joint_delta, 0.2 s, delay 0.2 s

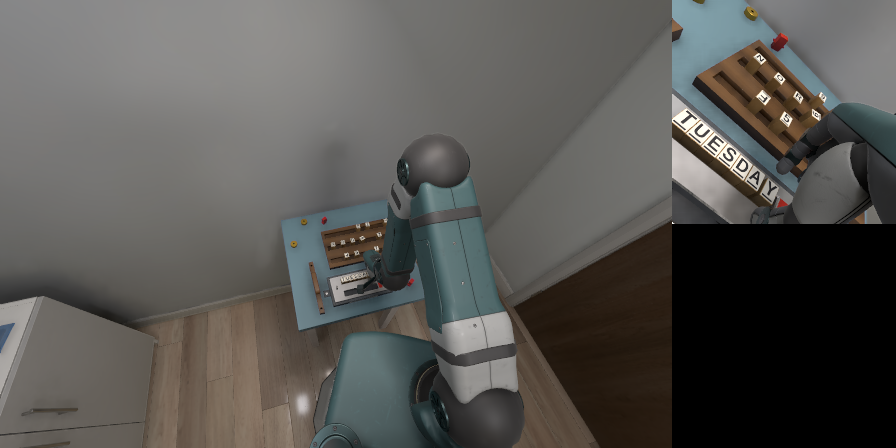R joints -25 54 136 -45 -3, 402 172 47, -1 -4 -100, 89 45 -3, 23, tips 15 21 124, 15 73 125, 6 44 74. Torso joints 760. Base. Head 14 56. Camera 9 191 899, 54 14 -83, 25 -97 0

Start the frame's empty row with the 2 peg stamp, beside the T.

R516410508620601500t500500500i500501499m500500499
